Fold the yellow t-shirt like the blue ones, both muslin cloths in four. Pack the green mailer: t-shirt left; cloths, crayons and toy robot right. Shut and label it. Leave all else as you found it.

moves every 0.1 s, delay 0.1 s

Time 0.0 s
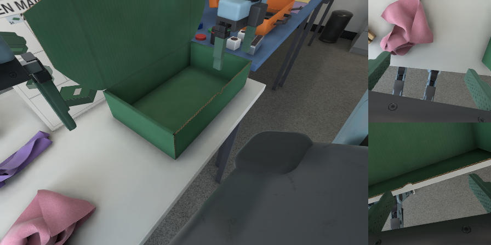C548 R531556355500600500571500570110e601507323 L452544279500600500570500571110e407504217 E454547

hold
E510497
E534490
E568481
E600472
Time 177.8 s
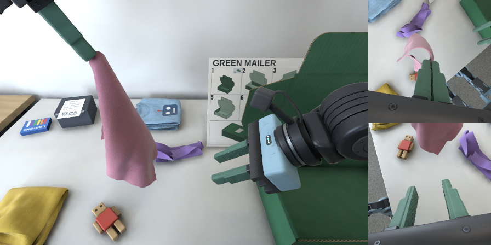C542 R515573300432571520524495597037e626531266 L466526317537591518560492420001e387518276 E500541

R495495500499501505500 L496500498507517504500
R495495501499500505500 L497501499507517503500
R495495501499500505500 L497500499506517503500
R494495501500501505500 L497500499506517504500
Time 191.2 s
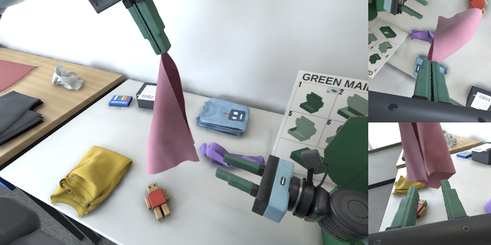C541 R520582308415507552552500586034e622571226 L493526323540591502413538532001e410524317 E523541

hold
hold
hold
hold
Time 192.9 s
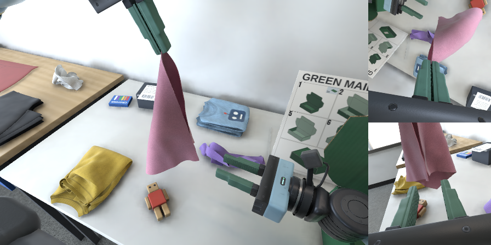C541 R520582308415507552552500586034e622571226 L493526323540591502413538532001e410524317 E523541

hold
hold
hold
hold
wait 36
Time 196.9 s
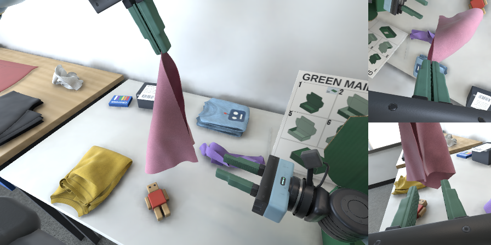C541 R520582308415507552552500586034e622571226 L493526323540591502413538532001e410524317 E523541

hold
hold
hold
hold
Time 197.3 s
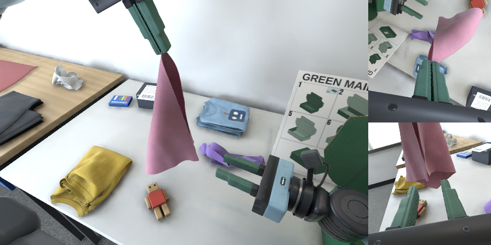C541 R520582308415507552552500586034e622571226 L493526323540591502413538532001e410524317 E523541

hold
hold
hold
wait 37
R499495500499500498500
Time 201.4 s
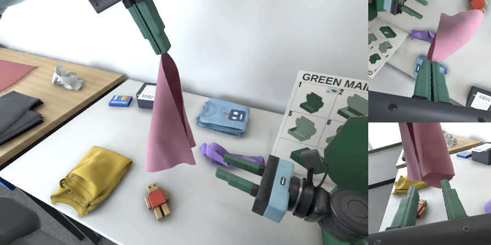C541 R520582308415507552552500586034e622571226 L493526323540591502413538532001e410524317 E523541

R497489500498499497500
R494482500497499495500
R492479500496498494497
R492474501496497493500
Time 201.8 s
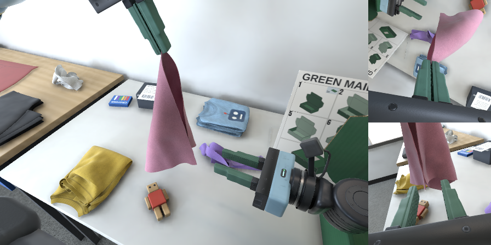C541 R518575309415515550550500586031e623555231 L493526323540591502413537532001e410524317 E523541

R490472502496497492500
R489469503495497491500e489439513
R488469503495498492500e486449511
R488469504497499495500e487463508
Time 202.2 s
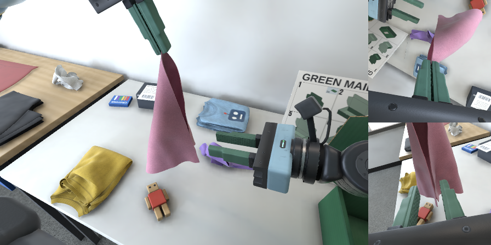C541 R514563310415527545547500588031e621536236 L493526323540591502413537532001e410525317 E523541

R487469506e487471507
R486468507
R485470506
R486472506
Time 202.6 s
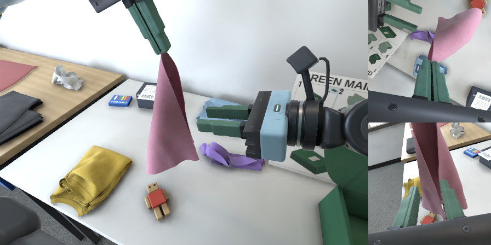C541 R507548312416530544547500588031e613519240 L493526323540591502413537532001e410524317 E523541

R488477505
R491482505
R493487504
R496493502
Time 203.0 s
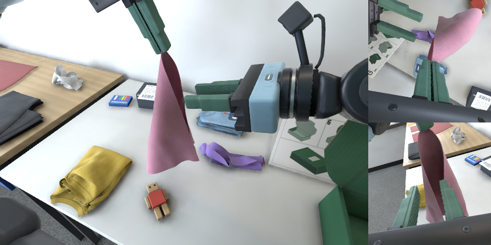C541 R503540314416531544547500588031e610514241 L493526323540591502413537532001e410524317 E523541

hold
hold
hold
hold
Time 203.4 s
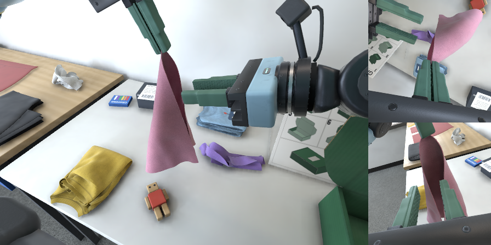C541 R502539314416530544547500588031e609513242 L493526323540591502413537532001e410524317 E523541

hold
hold
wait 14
R497501502
R493502503
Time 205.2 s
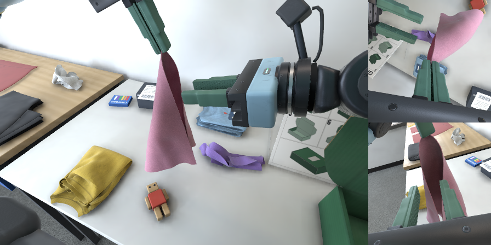C541 R502539314416530544547500588031e609513242 L493526323540591502413538532001e410524317 E523541

R490503504500499500500
R487502505
R486503506
R485504506
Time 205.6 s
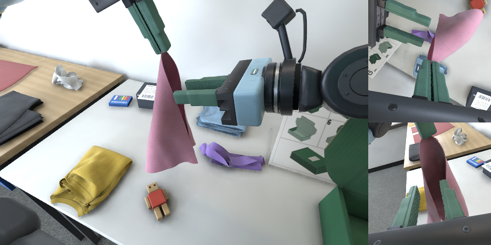C541 R498540316415530544546500589031e606513245 L493526323540591502413537532001e410524317 E523541

R486504506
R487503506501500500500
R489503505
R492502504
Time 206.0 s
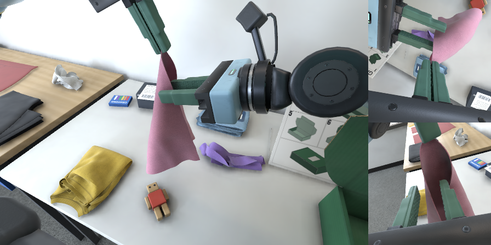C541 R492541319415530544546500589031e601513250 L493526323540591502413537532001e410524317 E523541

R496501502
hold
hold
hold
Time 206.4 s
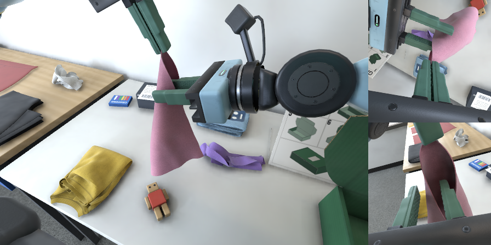C541 R490542320415530544546499589031e599513251 L493526323540591502413537532001e410524317 E523541

hold
hold
hold
hold
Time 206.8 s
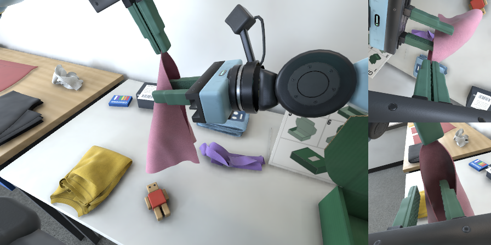C541 R490542320415530544546499589031e599513251 L493526323540591502413538532001e410524317 E523541

hold
hold
hold
hold
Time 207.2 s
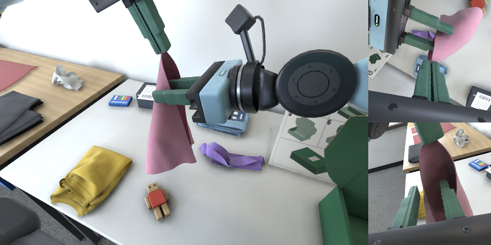C541 R490542320415530544546499589031e599513251 L493526323540591502413538532001e410524317 E523541

hold
hold
hold
hold
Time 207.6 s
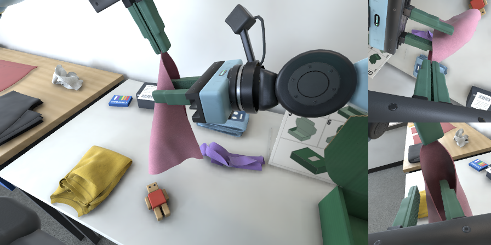C541 R490542320415530544546499589031e599513251 L493526323540591502413538532001e410524317 E523541

R500503500
R501506499
R501508499
R502510499
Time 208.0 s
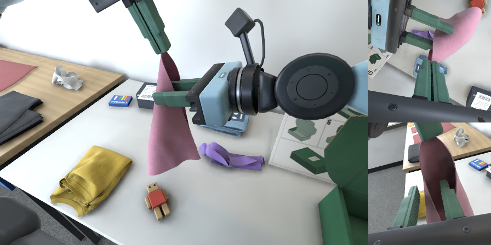C541 R490543320415530544546499589031e599513251 L493526323540591502413538532001e410524317 E523541

R502513499
R502514499
R503514498
R503515498
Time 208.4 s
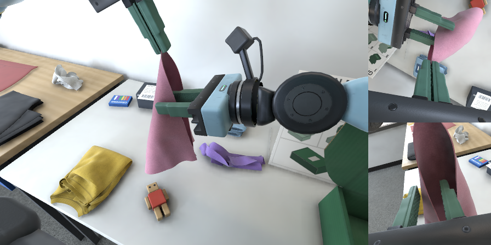C541 R491549319415530544546499589031e600517252 L493526323540591502413538532001e410524317 E523541

R503515498499500500500
R503515498
R503515498
R503515498
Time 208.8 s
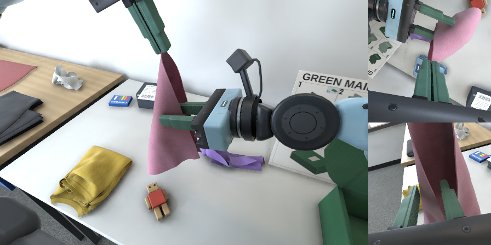C541 R492555318415530544546500589031e601520252 L493526323540591502413538532001e410524317 E523541

R504515498
R504515498
R503513498
R502511498
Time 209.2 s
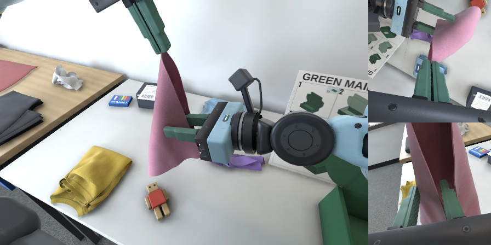C541 R494562318415530544546500589031e603524253 L493526323540591502413538532001e410524317 E523541

R502508498
R502506499
hold
R501501500
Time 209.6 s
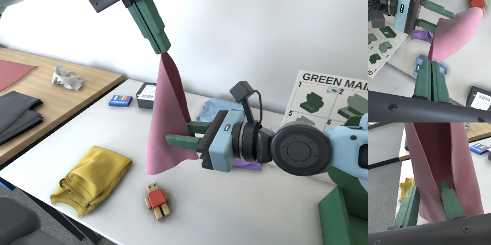C541 R495566317415530544546500589031e604526253 L493526323540591502413538532001e410524317 E523541

hold
hold
hold
hold
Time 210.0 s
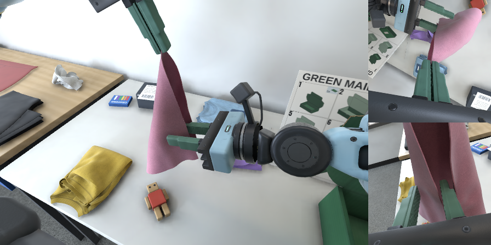C541 R495566317415530544546500589031e604526253 L493526323540591502413538532001e410524317 E523541

hold
hold
hold
hold
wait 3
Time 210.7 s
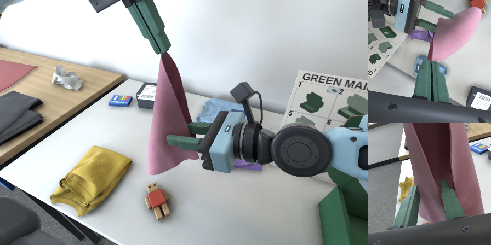C541 R495566317415530544546500589031e604526253 L493526323540591502413538532001e410524317 E523541

hold
hold
hold
hold
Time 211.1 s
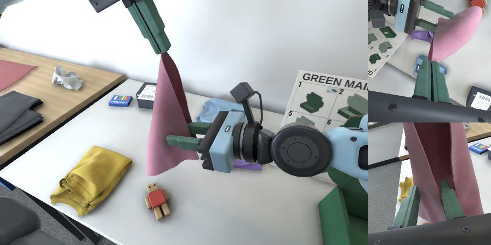C541 R495566317415530544546500589031e604526253 L493526323540591502413538532001e410524317 E523541

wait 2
R501502500
R502505499500500499497
R503507499
R503507498499500498500
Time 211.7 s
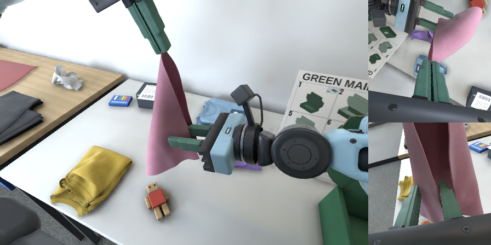C541 R495567317416531544546500589028e604527252 L493526323540591502413538532001e410524317 E523541

R505509498498500498500
R505510498499500497497
R505513497499501497500
R505512497499500497500
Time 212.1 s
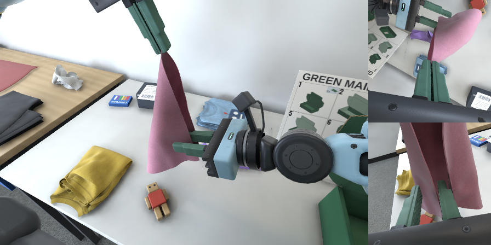C541 R497571316417535543546499589025e604526252 L493526323540591502413537532001e410524317 E523541

R505512497498500497500
R506512498498500497496
R505512497498500496500
R505512498498501496500
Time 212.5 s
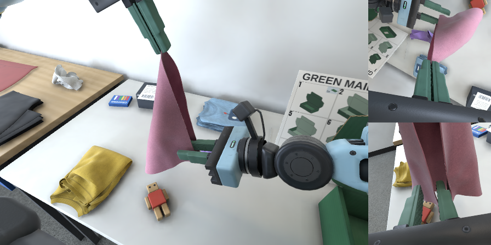C541 R500578314419541542546500589021e604525252 L493526323540591502413537532001e410524317 E523541

R504510498499500497500
R504509498499500497497
R503507498499500497500
R501505498499500498500
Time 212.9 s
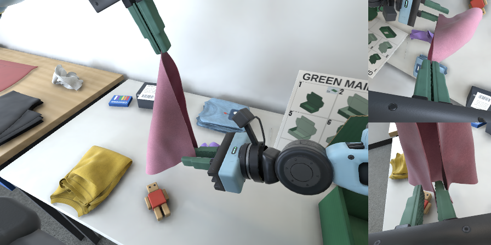C541 R501581314421544542547499588018e603523252 L493526323540591502413537532001e410524317 E523541

R500503499
hold
hold
hold
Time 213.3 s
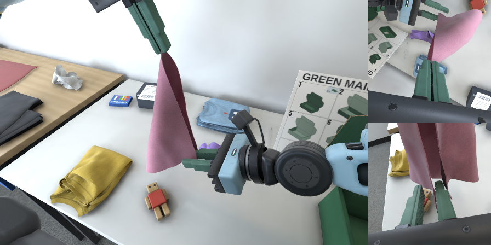C541 R502582313421546542547499588018e603522252 L493526323540591502413538532001e410524317 E523541

hold
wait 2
R501501500
R501502499
R501503499
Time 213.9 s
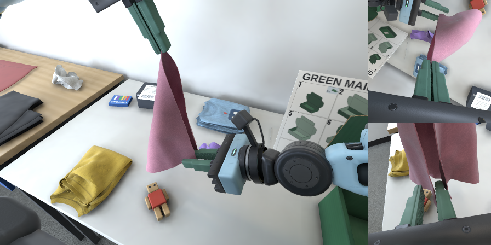C541 R502582313421546542547499588018e603522252 L493526323540591502413538532001e410524317 E523541

R501503499
R501502500
hold
hold
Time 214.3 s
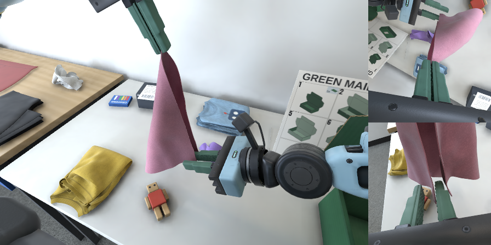C541 R502583313421546542547499589018e603523252 L493526323540591502413538532001e410524317 E523541

hold
hold
R501500500500500500494
R501500501500500500490
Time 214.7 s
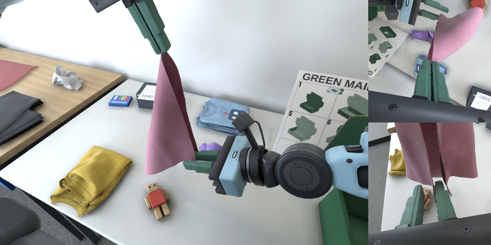C541 R502583313421546542547499589017e603523252 L493526323540591502413538532001e410524317 E523541

hold
R500500502500500500495
R501500502
hold
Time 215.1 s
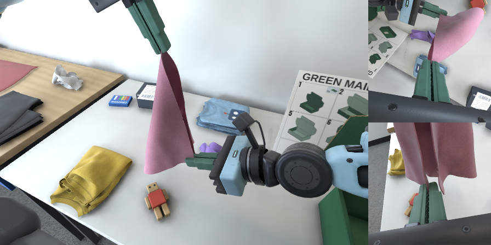C541 R502583313421546542546499589002e603524252 L493526323540591502413538532001e410524317 E523541

hold
hold
hold
hold
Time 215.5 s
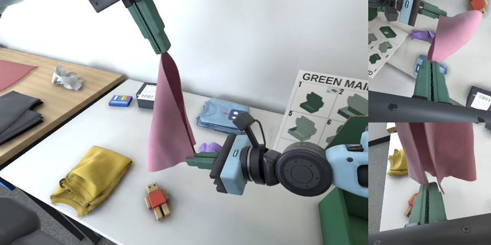C541 R503583314421546542547499589002e604524252 L493526323540591502413538532001e410524317 E523541

hold
hold
hold
hold
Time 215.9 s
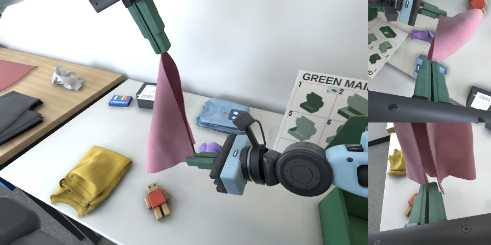C541 R503583314421546542547499589002e604524252 L493526323540591502413538532001e410524317 E523541

hold
hold
hold
hold
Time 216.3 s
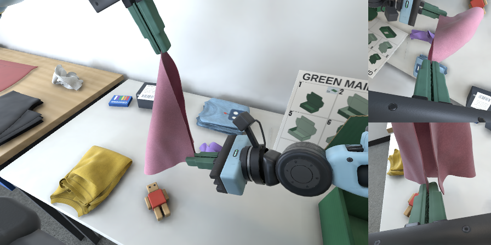C541 R503583314421546542547499589002e604524252 L493526323540591502413538532001e410524317 E523541

hold
R501499500
R504499499500500499500 L500501499498498499500
R507498496499500497500 L500502498497496499500
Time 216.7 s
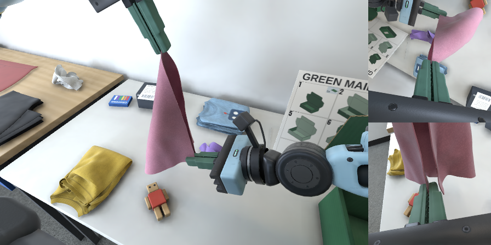C541 R503583314421546542547499589002e604524251 L493526323540591502413538532001e410525317 E523541

R511497494499500495500 L499502498496494499500
R514496492499501494500 L499503497495492499500
R516495490498501494500 L499504497494490499500
R518493489498500493500 L499505496493488499500
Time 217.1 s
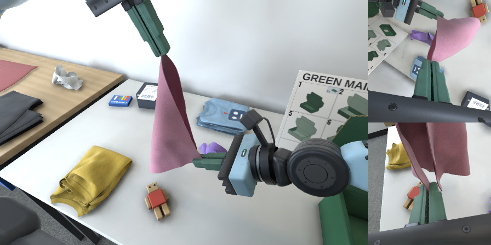C541 R507582311425551542547498588002e604517249 L493527322542591501411541522001e409525317 E523541

R520493489498500492500 L499505496492488498500
R520493489497500492500e500475484 L500506496492488498500
R519492490497500492500e499475484 L500506496492488498500
R518492489498500491500e501480483 L500506496492487498500
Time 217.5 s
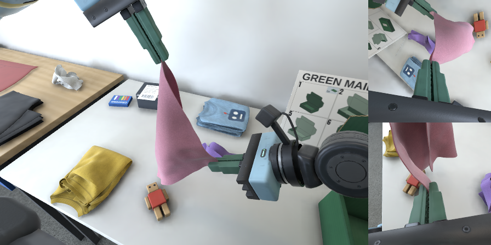C541 R516579306431560540547496588002e606507242 L492529321544590498410544501001e407527316 E523541

R518492489498501491500e504485483 L500507495492487499500
R518491490498501492500 L501508495492488499500
R518490491498500492500 L501507495493488498500
R518492490498500492500e507494484 L502508495493488498500
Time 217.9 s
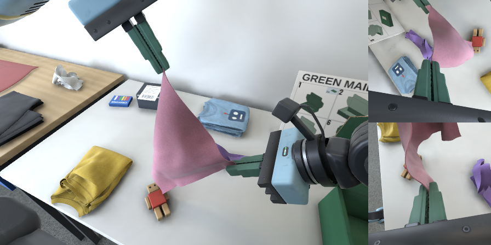C541 R524576302440570539547492588002e607500234 L493533319546589496413544478001e404529316 E523541

R517490490498500492500e509497484 L502508495492488498500
R517490490498500492500e509499485 L502508495492487498500
R517490491498500491500e508500486 L502509495492487499500
R516490491498501491500e508501487 L503509494492488499500
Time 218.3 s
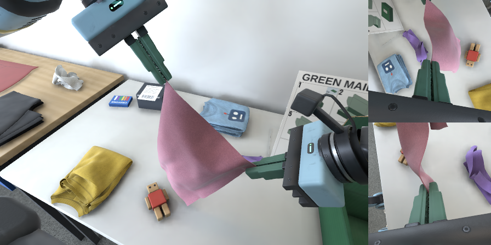C541 R532571297449578536546489588002e611498227 L493536317550587495421543457001e401531315 E523541

R516490491498500492500e508502488 L504509494492488498500
R516489491498500492500e508503490 L503509494492488498500
R515489491498500492500e507503491 L503510494492488498500
R515489491498501492500e506503492 L504510494493487498500
